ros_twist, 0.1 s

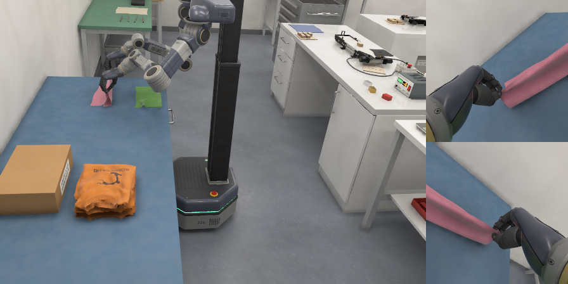R 519 -158 890, 22 0 -98, 98 1 22, 0, tips 16 43 122, 22 56 125, 4 54 124, -12 51 122, -28 53 109. L 516 89 888, 22 0 -98, -98 -1 -22, 0, tips 16 -45 122, 21 -57 126, 4 -53 125, -12 -49 122, -28 -51 109. Base. Camera 296 1975 1727, -16 -84 -52, -99 14 7

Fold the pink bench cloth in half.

right_twist: {linear: {x: -0.078, y: 0.002, z: -0.063}, angular: {x: 0.05, y: -0.20, z: 0.00}}
right_gripper: {position: 0.000}
right_thumb: {thumb_x: 0.000, thumb_y: 0.000, thumb_z: 0.000}
right_index: {index_x: 0.000, index_y: 0.000, index_z: 0.000}
right_middle: {middle_x: 0.000, middle_y: 0.000, middle_z: 0.000}
right_ring: {ring_x: 0.000, ring_y: 0.000, ring_z: 0.000}
right_little: {little_x: 0.000, little_y: 0.000, little_z: 0.000}
left_twist: {linear: {x: -0.078, y: 0.000, z: -0.065}, angular: {x: 0.01, y: -0.17, z: 0.05}}
left_gripper: {position: 0.000}
left_thumb: {thumb_x: 0.000, thumb_y: 0.000, thumb_z: 0.000}
left_index: {index_x: 0.000, index_y: 0.000, index_z: 0.000}
left_middle: {middle_x: 0.000, middle_y: 0.000, middle_z: 0.000}
left_ring: {ring_x: 0.000, ring_y: 0.000, ring_z: 0.000}
left_little: {little_x: 0.000, little_y: 0.000, little_z: 0.000}
cmd_vel: {linear: {x: 0.000, y: 0.000}, angular: {z: 0.00}}
